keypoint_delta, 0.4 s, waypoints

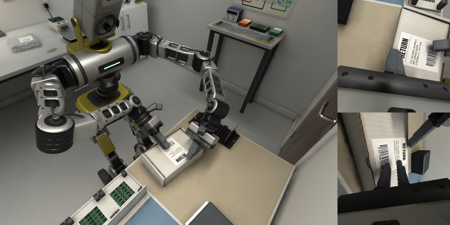R 1 623 424, 64 61 -47, 49 -79 -36, 15. L 96 626 382, -43 80 -43, -69 2 73, 0. Base. Camera 707, 2 72 70, 100 -3 0

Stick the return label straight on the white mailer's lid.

R492473494487517509505491495 L505475515471501530529499470 B500500500
